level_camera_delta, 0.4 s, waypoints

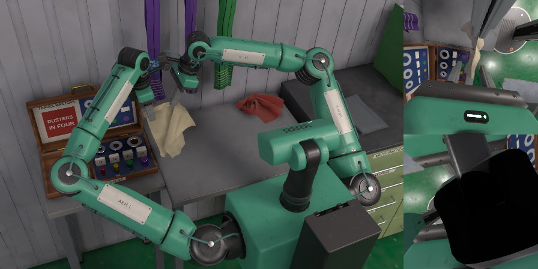R -64 963 1128, -36 92 -13, -35 0 94, 2. L -138 988 1101, 17 98 5, 34 -1 -94, 44. Base. Camera 1282, 2 70 71, 100 -3 0

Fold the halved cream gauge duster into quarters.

R499500500500500500498 L500500500500500500500 B500500500
